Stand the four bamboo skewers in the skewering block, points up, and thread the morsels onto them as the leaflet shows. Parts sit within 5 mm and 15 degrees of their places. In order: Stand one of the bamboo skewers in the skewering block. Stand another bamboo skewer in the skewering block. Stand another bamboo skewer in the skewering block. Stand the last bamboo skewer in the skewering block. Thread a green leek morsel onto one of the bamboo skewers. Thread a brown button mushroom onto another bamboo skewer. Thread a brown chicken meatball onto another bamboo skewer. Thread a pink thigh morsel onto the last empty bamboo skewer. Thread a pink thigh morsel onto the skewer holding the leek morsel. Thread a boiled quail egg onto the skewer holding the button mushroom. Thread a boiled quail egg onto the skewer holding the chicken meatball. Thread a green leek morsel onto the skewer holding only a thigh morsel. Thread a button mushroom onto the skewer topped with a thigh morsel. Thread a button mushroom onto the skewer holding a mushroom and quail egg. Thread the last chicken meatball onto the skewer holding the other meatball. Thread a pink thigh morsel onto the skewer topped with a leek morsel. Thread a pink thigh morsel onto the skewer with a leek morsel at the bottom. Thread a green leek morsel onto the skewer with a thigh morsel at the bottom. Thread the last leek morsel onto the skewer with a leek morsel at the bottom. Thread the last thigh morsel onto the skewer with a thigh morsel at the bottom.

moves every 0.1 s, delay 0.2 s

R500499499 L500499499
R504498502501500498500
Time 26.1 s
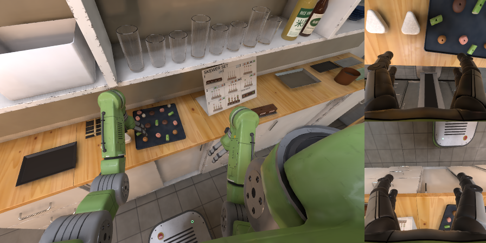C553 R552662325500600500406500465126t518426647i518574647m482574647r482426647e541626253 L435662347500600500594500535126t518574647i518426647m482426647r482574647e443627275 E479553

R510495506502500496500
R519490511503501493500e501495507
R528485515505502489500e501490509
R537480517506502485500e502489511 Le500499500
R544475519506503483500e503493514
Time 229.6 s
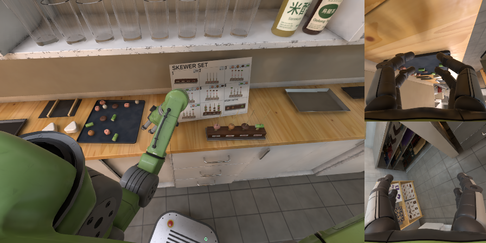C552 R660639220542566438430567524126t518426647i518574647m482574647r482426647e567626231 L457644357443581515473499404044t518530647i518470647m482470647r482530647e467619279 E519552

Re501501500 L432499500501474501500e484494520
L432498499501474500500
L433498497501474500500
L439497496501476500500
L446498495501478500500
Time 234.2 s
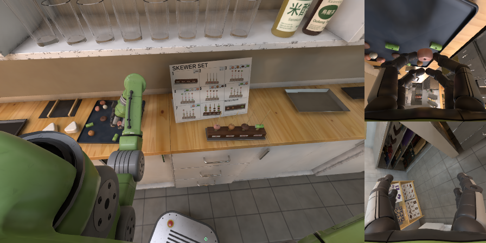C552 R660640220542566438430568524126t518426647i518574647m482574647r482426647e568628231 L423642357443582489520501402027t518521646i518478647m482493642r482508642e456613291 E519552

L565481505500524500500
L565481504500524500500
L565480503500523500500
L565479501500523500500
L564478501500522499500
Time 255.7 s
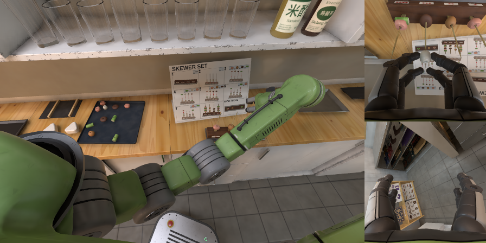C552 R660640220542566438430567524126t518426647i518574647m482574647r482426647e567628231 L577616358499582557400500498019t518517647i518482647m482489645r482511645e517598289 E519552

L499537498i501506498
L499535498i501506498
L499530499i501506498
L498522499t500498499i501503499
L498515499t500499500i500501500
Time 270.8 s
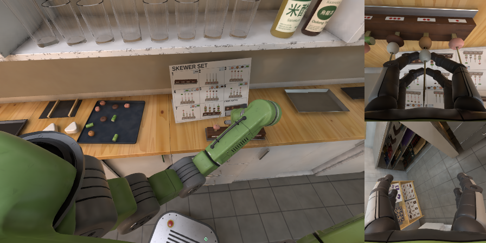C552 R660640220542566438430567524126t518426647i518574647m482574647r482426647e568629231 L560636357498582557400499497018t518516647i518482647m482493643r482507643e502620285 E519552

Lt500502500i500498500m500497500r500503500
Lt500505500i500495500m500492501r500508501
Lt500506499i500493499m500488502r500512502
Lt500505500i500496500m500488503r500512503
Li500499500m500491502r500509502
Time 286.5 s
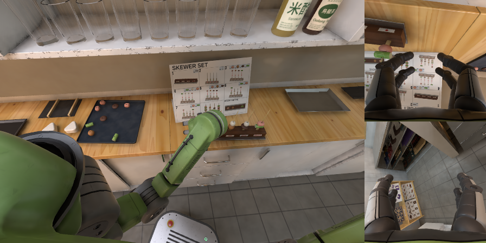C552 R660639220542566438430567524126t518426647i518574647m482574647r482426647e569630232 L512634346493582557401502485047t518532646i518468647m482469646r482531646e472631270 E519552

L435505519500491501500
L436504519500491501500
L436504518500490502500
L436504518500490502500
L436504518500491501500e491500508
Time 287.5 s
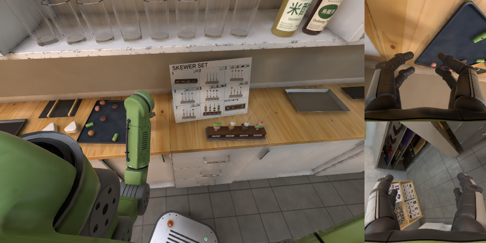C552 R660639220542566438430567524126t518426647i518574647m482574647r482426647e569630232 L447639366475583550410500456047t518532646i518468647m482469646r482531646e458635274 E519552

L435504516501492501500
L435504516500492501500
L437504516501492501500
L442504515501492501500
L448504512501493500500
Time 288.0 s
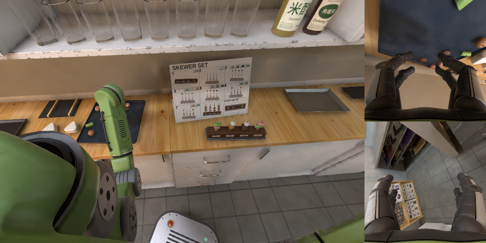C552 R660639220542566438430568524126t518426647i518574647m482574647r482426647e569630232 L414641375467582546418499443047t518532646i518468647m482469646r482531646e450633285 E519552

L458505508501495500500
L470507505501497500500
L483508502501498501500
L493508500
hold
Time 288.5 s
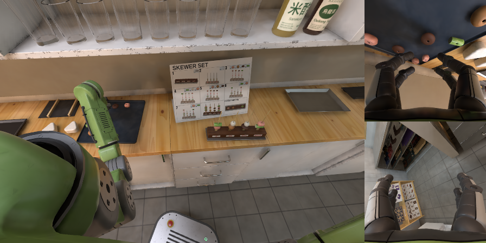C552 R660639220542566438430568524126t518426647i518574647m482574647r482426647e570630231 L390644381463582543424500435047t518532646i518468647m482469646r482531646e441630293 E519552

L500501499500500500500
hold
hold
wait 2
L501500499
hold
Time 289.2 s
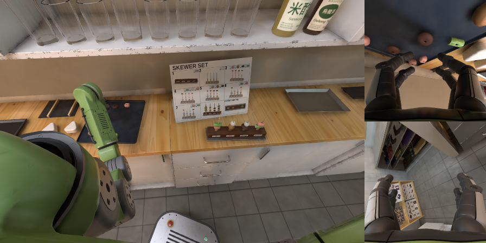C552 R660639220542566438430568524126t518426647i518574647m482574647r482426647e570630231 L388647381462582543425500434047t518532646i518468647m482469646r482531646e441631292 E519552

hold
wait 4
L501501499503500503500
L502504498507500506500
L502509496510500509500
L503511496513500511500
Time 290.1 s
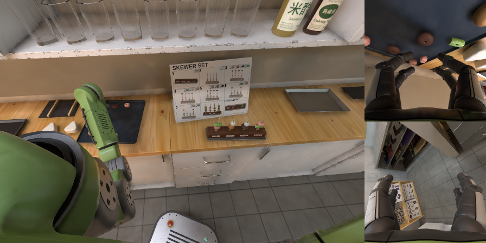C552 R660639220542566438430568524126t518426647i518574647m482574647r482426647e570630231 L388647381461581544425500434047t518532646i518468647m482469646r482531646e441631291 E519552

L503511497513500511500
L502510497512500510500
L501511498509500507500
L501512498506500504500
L500511499503500502500
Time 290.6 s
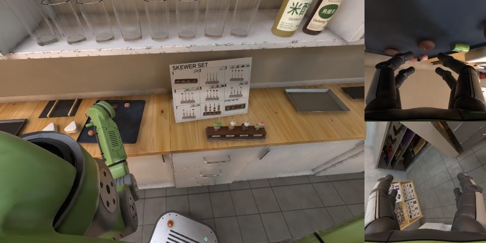C552 R660639220542566438430568524126t518426647i518574647m482574647r482426647e569630232 L389652381448563558425500434047t518532646i518468647m482469646r482531646e449640278 E519552

L500507499
L500504499
hold
hold
Lt500497500i500503500m500503500r500498500
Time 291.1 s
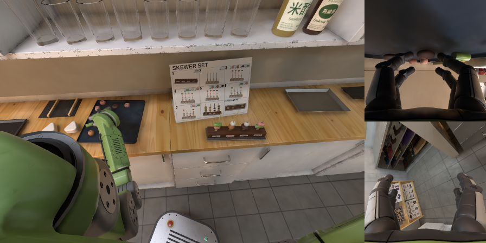C552 R660639220542566438430568524126t518426647i518574647m482574647r482426647e569630232 L389656381446557562425500434047t518532646i518469647m482469646r482531646e451642273 E519552

Lt500492500i500509500m500508500r500492500
L500501499t500488500i500512500m500512500r500489500
Lt500489500i500512500m500511500r500489500
Lt500499500i500504499m500502500r500498500
Lt500499499i500505498m500500499r500500499
hold
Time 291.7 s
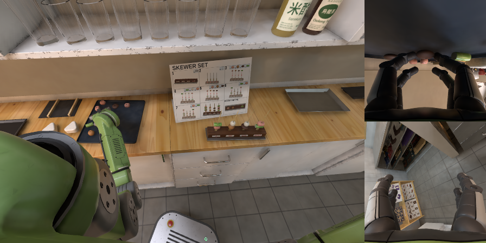C552 R660639220542566438430568524126t518426647i518574647m482574647r482426647e569630232 L389656381446557562425501434033t518523647i518474648m482479647r482522646e451642273 E519552

Lt500493498i500509498m500504499r500496499
L499501499
hold
hold
hold
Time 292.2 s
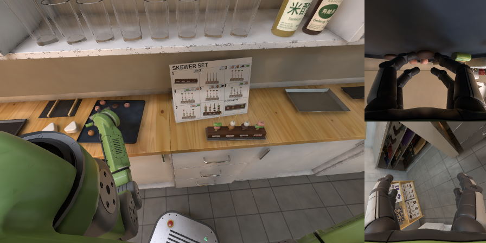C552 R660639220542566438430568524126t518426647i518574647m482574647r482426647e569630232 L389656381446557562425501434033t518524647i518475647m482481645r482519645e451642273 E519552

hold
L499500499
L499498499
L499495499
L499493500
L500491499
L500491499
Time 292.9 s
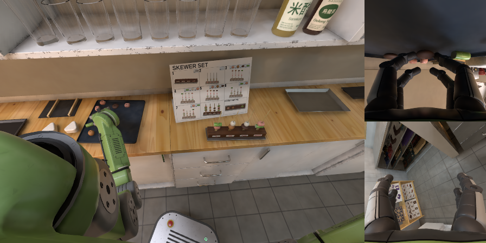C552 R660639220542566438430568524126t518426647i518574647m482574647r482426647e570630231 L389655380446558562425500434033t518523647i518475647m482483645r482518645e451642273 E519552

L500492499
L499494500
L499496500
hold
L500499499
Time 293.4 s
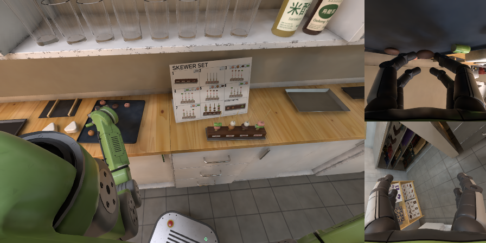C552 R660639220542566438430568524126t518426647i518574647m482574647r482426647e569630232 L389652381446557562425500434033t518523647i518475647m482483645r482518645e450641275 E519552

hold
L501498499
L505491499
L512484500499501500500
L526482500498502499500
L540483499497503498500
L552483498497504497500
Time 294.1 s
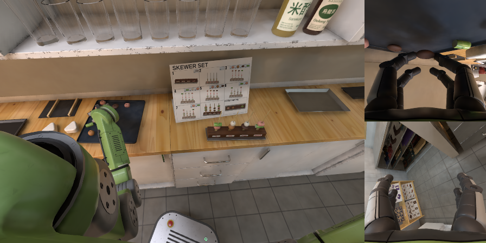C552 R660639220542566438430568524126t518426647i518574647m482574647r482426647e570630232 L392648381447558562424500434033t518523647i518475647m482483645r482518645e451641275 E519552

L558480498497504497500
L562479497497505498500
L563480497497505498500
L562480498497505497500
L562480499497506497500
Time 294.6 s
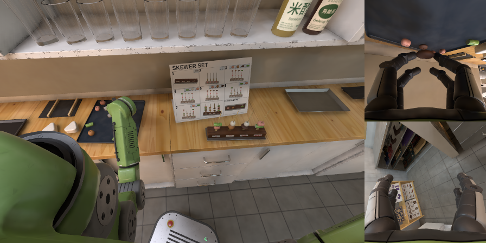C552 R660639220542566438430568524126t518426647i518574647m482574647r482426647e569630232 L418639380453563562420500440033t518523647i518475647m482483645r482518645e455639275 E519552

L563480498497506498500
L563480498497506498500
L563481497497506498500
L564481496497507498500
L564481496498507498500
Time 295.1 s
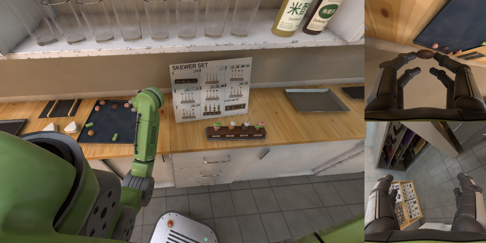C552 R660639220542566438430568524126t518426647i518574647m482574647r482426647e569630232 L452629379461567563415500448033t518523647i518475647m482483645r482518645e463635281 E519552

L564482496498506498500
L564482496498506498500
L563482495497507498500
L563483494497507499500
L563484494498507499500
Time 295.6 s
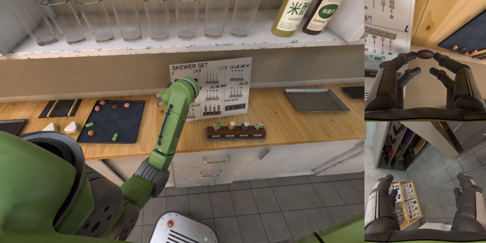C552 R660639220542566438430568524126t518426647i518574647m482574647r482426647e569630232 L485619377470570564410500457033t518523647i518475647m482483645r482518645e475627288 E519552

L563484494498507498500
L563485493498507498500
L562486492498507499500
L562488491498508499500
L563490489497508498500
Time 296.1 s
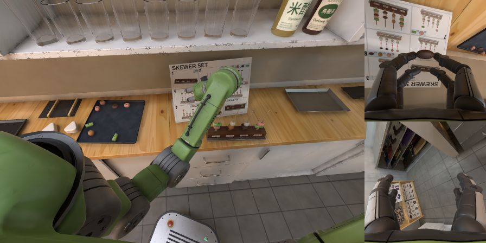C552 R660639220542566438430568524126t518426647i518574647m482574647r482426647e569630231 L519611374478574564405500468033t518523647i518475647m482483645r482518645e492616292 E519552

L563492488497508498500
L563493488498508498500
L563494487498508499500
L563496486497507499500
L562497485497508498500
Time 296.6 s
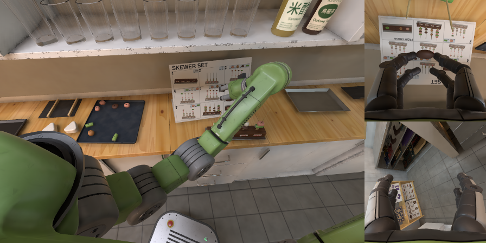C552 R660639220542566438430568524126t518426647i518574647m482574647r482426647e569630231 L553607368487577563402499480033t518523647i518475647m482483645r482518645e510604293 E519552

L557498485497508498500
L549499486497507498500
L539499488497506498500
L529500491498505498500
L518500494499504498500
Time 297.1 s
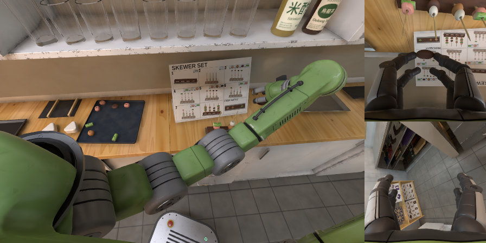C552 R660639220542566438430568524126t518426647i518574647m482574647r482426647e568630231 L584606361494580559400498492033t518523647i518475647m482483645r482518645e525588292 E519552

L510500496
L504500498
L500500500
L498499500500501499500
hold
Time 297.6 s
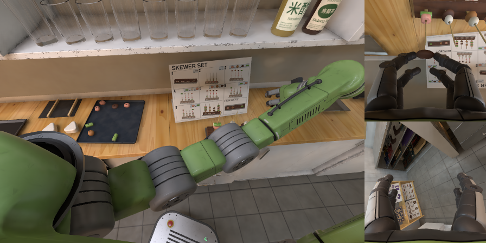C552 R659639220542566438430568524126t518426647i518574647m482574647r482426647e568630231 L595606358498582558400500497033t518523647i518475647m482483645r482518645e530582291 E519552

hold
hold
hold
L497500500
hold
hold
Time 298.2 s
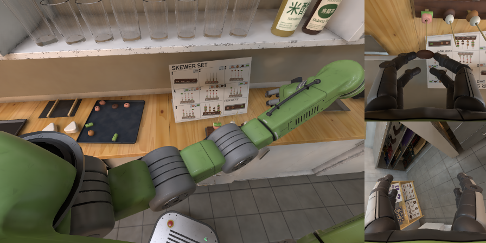C552 R660639220542566438430567524126t518426647i518574647m482574647r482426647e568630231 L595606358499582558400500498033t518523647i518475647m482483645r482518645e529582291 E519552

hold
hold
hold
L498499499
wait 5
L498500498506500500500
L498500498512500500500
L498501497516500500500
L498501496516499500500
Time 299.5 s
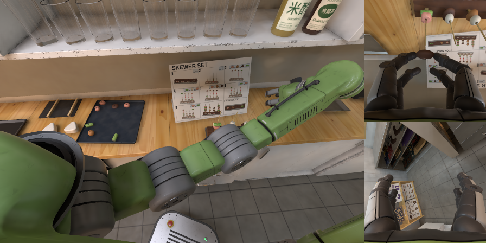C552 R660639220542566438430567524126t518426647i518574647m482574647r482426647e568630231 L594606358499580560400500498033t518523647i518475647m482483645r482518645e529584290 E519552

L498503496516499500500
L498503496515500500500
L498506498510500500500
L498508500
L498508500
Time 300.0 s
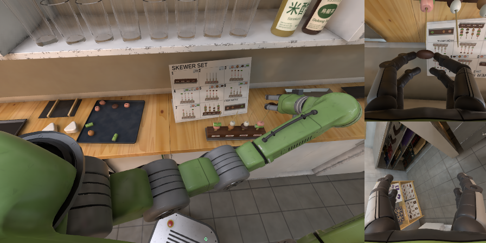C552 R660639220542566438430567524126t518426647i518574647m482574647r482426647e568630232 L594607358499561579400501498033t518523647i518475647m482483645r482518645e527597283 E519552

L498506500
L499505499
L498504499
hold
hold
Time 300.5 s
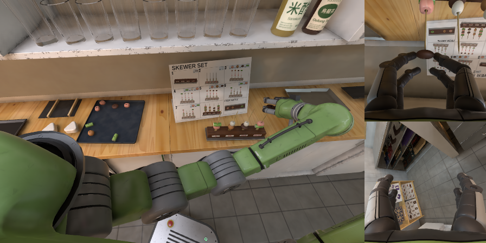C552 R660639220542566438430567524126t518426647i518574647m482574647r482426647e568630231 L594611358499558581400501498033t518523647i518475647m482483645r482518645e526600282 E519552

hold
hold
L499507499
L499516498
L499528498
L499534497
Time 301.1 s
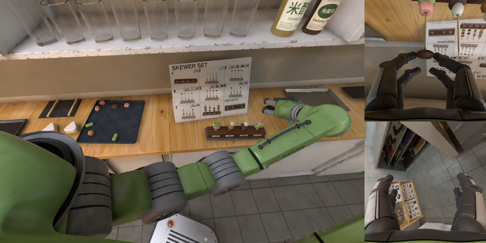C552 R660639220542566438430567524126t518426647i518574647m482574647r482426647e568630232 L594613358499558581400501498033t518523647i518475647m482483645r482518645e526601282 E519552

L499536497
L499531498t500496499i500506499
L498522499t500499500i500502500
L498513499t500501500i500499500m500499500r500501500
L498506499t500501500i500499500m500498500r500502500
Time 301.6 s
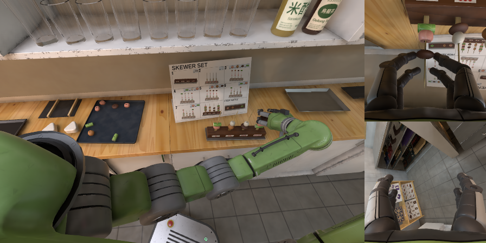C552 R660639220542566438430567524126t518426647i518574647m482574647r482426647e568630232 L594629357498558581400501497033t518523647i518475647m482483645r482518645e523607280 E519552

Lt500502500i500498500m500497500r500503500
L499499499t500502500i500498500m500497500r500503500
Lt500505500i500495500m500492501r500507501
Lt500506500i500495499m500489501r500510501
Li500497499r500509501
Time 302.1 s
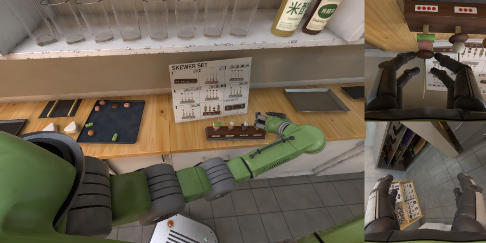C552 R660639220542566438430567524126t518426647i518574647m482574647r482426647e568630232 L594633357499558581400501498038t518526647i518472647m482480645r482520645e523608280 E519552

hold
Lr500503501
Lm500498500
Lr500501500
hold
hold
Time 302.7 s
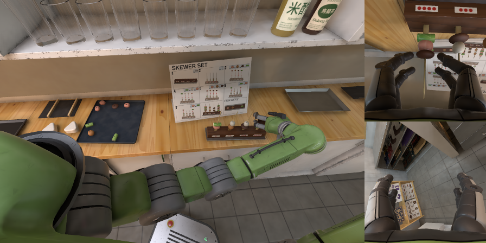C552 R660639220542566438430567524126t518426647i518574647m482574647r482426647e568630232 L594633357499558581400501498047t518532647i518468647m482469646r482531647e523608280 E519552

L500495488
L499490476
L493485467500499501500
L484481466500497501500
L469479474500496500500
L454479486499494499500
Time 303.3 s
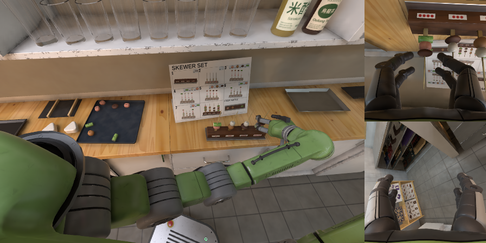C552 R660639220542566438430567524126t518426647i518574647m482574647r482426647e568630231 L593630349498558581400501498048t518532647i518468647m482469646r482531646e522610276 E519552

L442480495498493498500
L436481499498492498500
L434483501498492498500
L433484503499491498500
Re501501500 L433486506499491498500e468508502
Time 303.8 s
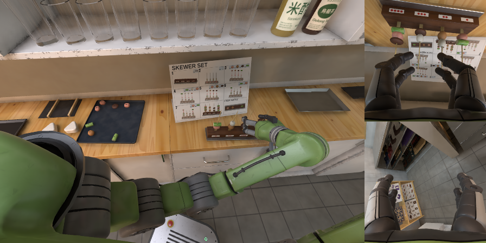C552 R660639220542566438430567524126t518426647i518574647m482574647r482426647e569630232 L570620341494560580401504489048t518532647i518468647m482469646r482531646e510620272 E519552

L433490510498491498500
L433494515498491499500
L433499518498491499500
L434501521497491499500
L435504523496490499500
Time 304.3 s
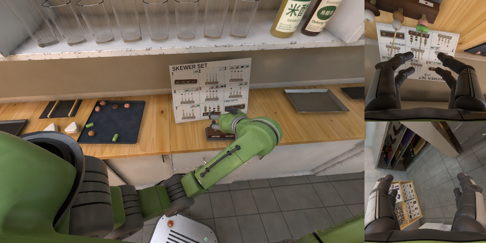C552 R660640220542566438430567524126t518426647i518574647m482574647r482426647e569631232 L536615345486563576403508476048t518532647i518468647m482469646r482531646e493627273 E519552

L436506525496490500500
L437508526496491500500
L438510526497491500500
L438511527497490500500
L439511527496490500500
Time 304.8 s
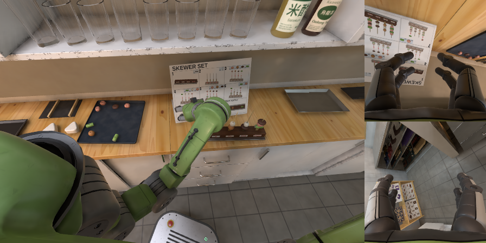C552 R660640220542566438430567524126t518426647i518574647m482574647r482426647e569631232 L503617357477568569408508462048t518532647i518468647m482469646r482531646e479631278 E519552

L439511528496491500500
L439512528496492500500
L439513528496492500500
L440513528497491499500
L440514527497491499500
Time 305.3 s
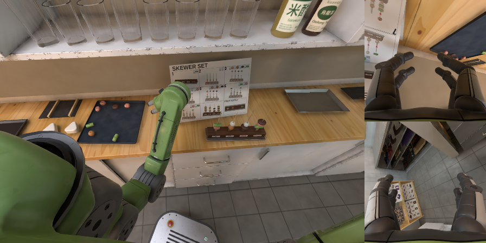C552 R660640220542566438430567524126t518426647i518574647m482574647r482426647e569631232 L472624372467573560415505447048t518532647i518468647m482469646r482531646e470632285 E519552

L439515527497492499500
L439515527497492500500
L440515526497492500500
L440515526498493499500
L439515527498493499500
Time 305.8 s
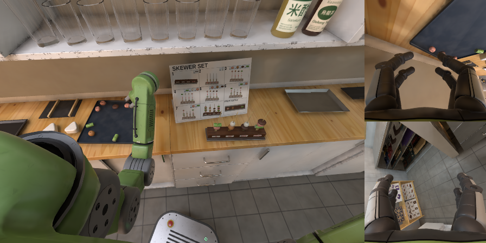C552 R660640220542566438430567524126t518426647i518574647m482574647r482426647e569631231 L441632386460578549424502435048t518532647i518468647m482469646r482531646e461631295 E519552

L440515527498493499500
L444514524498494499500
L450513520499495499500
L461512514500496499500
L472511509500497499500
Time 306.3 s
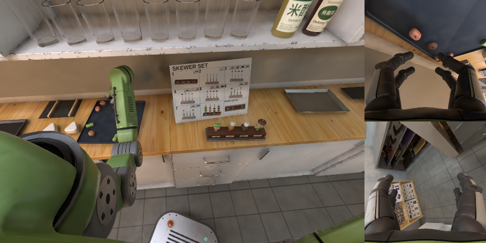C552 R660640220542566438430568524126t518426647i518574647m482574647r482426647e569631231 L410640400456581539433499426048t518532647i518468647m482469646r482531646e449625308 E519552

L485510504
L494509501501499500500
L499506499
hold
hold
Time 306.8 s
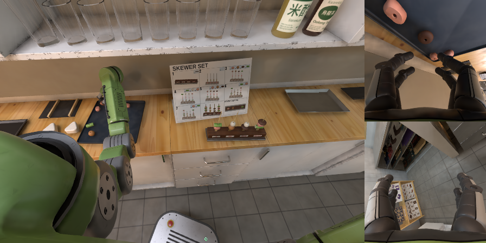C552 R660639220542566438430568524126t518426647i518574647m482574647r482426647e570631231 L398647404456582536437500422048t518532647i518468647m482469646r482531646e443622312 E519552

hold
hold
L501499499
hold
hold
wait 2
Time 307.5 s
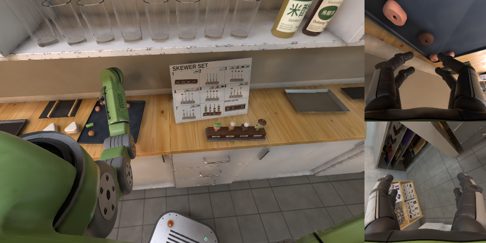C552 R660640220542566438430568524126t518426647i518574647m482574647r482426647e569631231 L398647405455582536437500422048t518532647i518468647m482469646r482531646e444622311 E519552

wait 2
L502502498503500504500
L503504496506500507500
L504508495509500511500
L504510496511500514500
L503511497511500514500
L502510498510500512500
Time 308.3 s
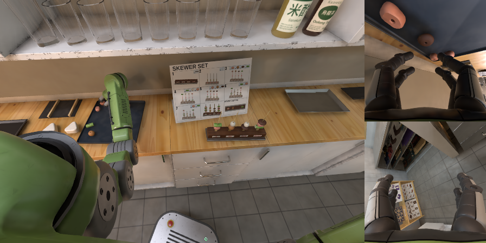C552 R660640220542566438430568524126t518426647i518574647m482574647r482426647e570631231 L399649404448575542437500422048t518532647i518468647m482469646r482531646e447627306 E519552

L500512498506500508500
L500514499504500505500
L500513499
L500509499
L500503499
